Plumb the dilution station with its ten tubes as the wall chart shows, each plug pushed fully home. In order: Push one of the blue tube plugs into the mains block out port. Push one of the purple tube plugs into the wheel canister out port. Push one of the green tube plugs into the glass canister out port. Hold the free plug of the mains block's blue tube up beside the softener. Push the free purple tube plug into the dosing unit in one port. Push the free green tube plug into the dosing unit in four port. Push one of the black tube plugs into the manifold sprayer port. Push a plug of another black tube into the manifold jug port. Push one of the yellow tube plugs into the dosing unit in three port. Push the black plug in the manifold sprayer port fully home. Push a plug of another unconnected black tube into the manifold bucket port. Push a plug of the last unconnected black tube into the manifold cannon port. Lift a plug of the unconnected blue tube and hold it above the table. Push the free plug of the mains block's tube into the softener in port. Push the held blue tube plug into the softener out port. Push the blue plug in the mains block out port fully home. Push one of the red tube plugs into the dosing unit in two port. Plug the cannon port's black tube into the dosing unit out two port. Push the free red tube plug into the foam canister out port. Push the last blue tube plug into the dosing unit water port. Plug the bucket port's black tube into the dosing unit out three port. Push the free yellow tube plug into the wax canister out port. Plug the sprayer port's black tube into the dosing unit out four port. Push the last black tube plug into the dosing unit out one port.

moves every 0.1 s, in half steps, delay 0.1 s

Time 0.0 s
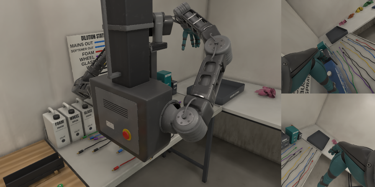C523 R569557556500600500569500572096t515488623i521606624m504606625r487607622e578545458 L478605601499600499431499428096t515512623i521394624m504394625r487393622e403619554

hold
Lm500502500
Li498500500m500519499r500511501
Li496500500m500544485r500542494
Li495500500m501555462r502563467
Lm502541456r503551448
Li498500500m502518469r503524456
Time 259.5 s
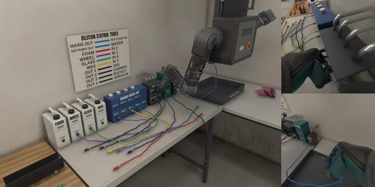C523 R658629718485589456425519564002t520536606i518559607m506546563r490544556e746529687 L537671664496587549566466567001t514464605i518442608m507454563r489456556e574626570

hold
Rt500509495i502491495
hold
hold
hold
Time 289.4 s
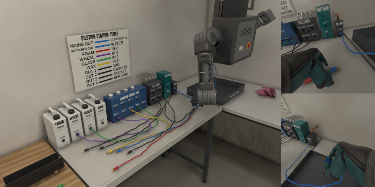C523 R658628718485589456425519564002t520536606i519559608m506546563r490544556e746529687 L610691630520592533586500449011t517471606i517435608m506456574r490460566e590621519

L500500500
hold
hold
hold
L499508512502504500500
L500518522504508500500
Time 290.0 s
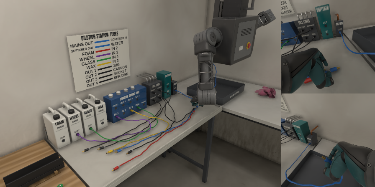C523 R658628718485589456425519564002t520536606i519559608m506546563r490544556e746529687 L610691630520592534586500449011t517471606i517435608m506456574r490460566e590621519

L499528524502508498500
L500532518502506498500
L501532510
L500528504
Rt500508496 L500518500
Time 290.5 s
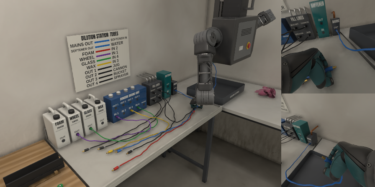C523 R658628718485589456425519564002t520536606i519559608m506546563r490544556e746529687 L610697634523591534583500444011t517471606i517435608m506456574r490460566e590623524

Lt500496500i501505500
Lt500496501
hold
Lt499497501i500504501
Li500504501
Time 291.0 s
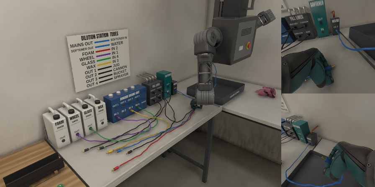C523 R658628718485589456425519564002t520536606i519559608m506546563r490544556e746529687 L611698635523591535583500444005t519468606i519439607m506456574r490460566e590623524

Lt499499501i500504501
Lt499498499i500503499
Lt500490495i502509494m500500497r500499498
Lt501482490i503515489r500500497
Lt502481489i504517489m500500497r500500497
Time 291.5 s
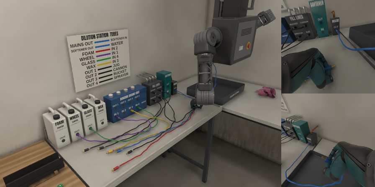C523 R658628719485589456425519564002t520536606i519559608m506546563r490544556e746529687 L610698635523591535583500444002t518467605i519442607m506456573r490460565e590623524

L498506496t502481490i503518490m500500497r500500497
L498490496m500500497r500500497
L497472494m500500497r500500497e491496489
L495450494502498500500t501483491i503516490m500500497r500499497e488492481
L491438493504496498500t501487494i502512493m500500497r500499497e489486473
